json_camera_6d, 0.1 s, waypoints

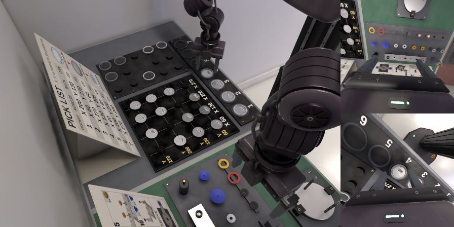R 143 -181 1031, 2 62 79, 96 22 -20, 60. L 171 145 525, 2 62 79, 47 69 -55, 110. Base. Camera 742, -2 -62 -79
{"right": {"position": [0.143, -0.181, 1.031], "rotation": [0.294, -0.755, 0.586, 0.956, 0.219, -0.197], "gripper": 0.060}, "left": {"position": [0.171, 0.145, 0.525], "rotation": [0.881, -0.384, 0.276, 0.472, 0.688, -0.551], "gripper": 0.110}, "base": [0.000, 0.000, 0.000]}

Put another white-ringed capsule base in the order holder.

{"right": {"position": [0.134, -0.192, 1.029], "rotation": [0.288, -0.758, 0.585, 0.957, 0.215, -0.193], "gripper": 0.060}, "left": {"position": [0.171, 0.145, 0.525], "rotation": [0.881, -0.383, 0.277, 0.472, 0.688, -0.552], "gripper": 0.110}, "base": [0.001, 0.001, 0.000]}
